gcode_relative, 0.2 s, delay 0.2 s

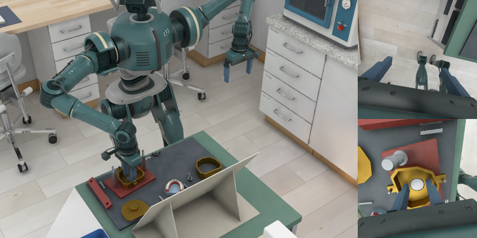R 455 -333 45, 0 -1 -100, -99 -10 0, 38. L 370 254 237, 0 0 -100, 0 -100 0, 110. Base. Camera 1635 -905 1297, -66 45 -61, 57 82 -1

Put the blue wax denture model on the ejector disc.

T1 G91 G1 X8.9 Y8.9 Z21.9 A0.0 B-0.1 C-2.6 S27.6
